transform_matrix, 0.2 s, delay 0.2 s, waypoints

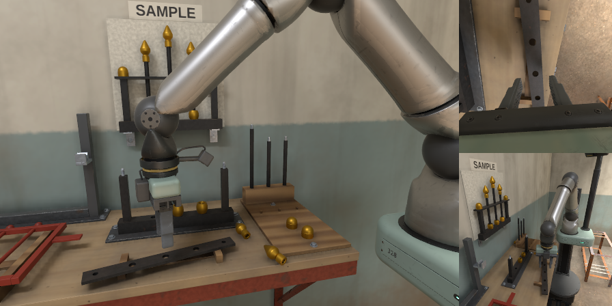R 576 -118 62, 0 0 -100, -21 98 0, 45. Base. Camera 550 364 312, -21 -96 -19, -98 21 -1
matrix: -0.978 -0.209 0.002 0.576 -0.209 0.978 -0.003 -0.118 -0.002 -0.003 -1.000 0.062; gripper: 0.045
base: 0.000 0.000 0.000

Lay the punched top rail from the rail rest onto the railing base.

matrix: -0.978 -0.206 0.003 0.577 -0.206 0.978 -0.003 -0.118 -0.002 -0.004 -1.000 0.032
base: 0.001 0.000 0.000
